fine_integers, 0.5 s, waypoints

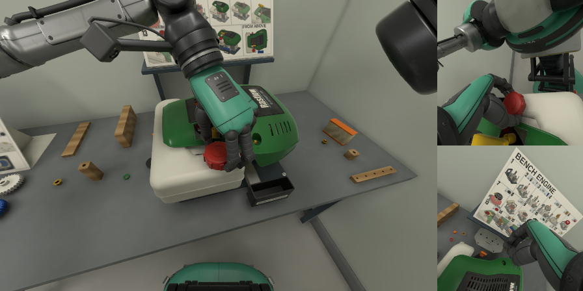R 581 61 414, 2 1 -100, 98 19 2, 0, tips 16 46 119, 23 49 125, 5 45 122, -10 43 56, -22 42 51. L 349 -5 237, 0 0 -100, 74 67 0, 47, tips 15 -10 125, 24 -73 126, 5 -73 126, -9 -40 59, -21 -40 54. Base. Head 0 35. Camera 183 -1 447, 66 0 -75, 0 -100 0
58109,6105,41358,20020,24152,288,0,1553,4606,11864,2290,4931,12499,501,4460,12213,-980,4282,5644,-2187,4170,5144,34903,-518,23745,-12737,-28704,-19,4750,1453,-1042,12452,2446,-7271,12565,546,-7313,12563,-938,-4031,5929,-2111,-3971,5391,0,0,0,11,6195

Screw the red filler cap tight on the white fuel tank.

58119,6171,41342,20019,24152,279,132,1390,3425,12132,2486,5163,12583,530,5021,12492,-1040,4263,5780,-2129,4062,5276,34960,-358,23721,-12176,-28972,-163,5869,1462,-399,12453,2457,-8079,12580,538,-8108,12575,-942,-4018,6134,-2032,-3956,5598,-1,1,0,25,6188
